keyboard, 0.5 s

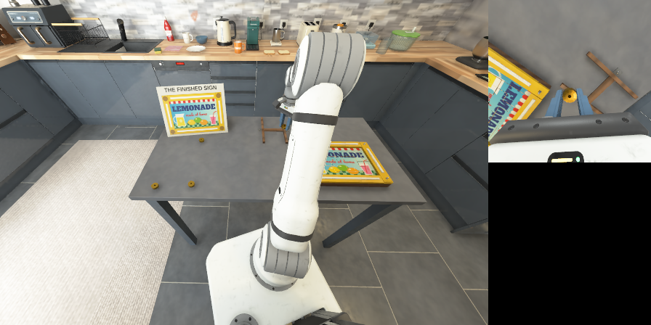R 194 485 637, 0 100 0, -69 0 73, 26. Base. Head -18 50. Camera 595, 0 77 64, 100 0 0

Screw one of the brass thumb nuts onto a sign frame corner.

> d60 f10 s50 q11 x25
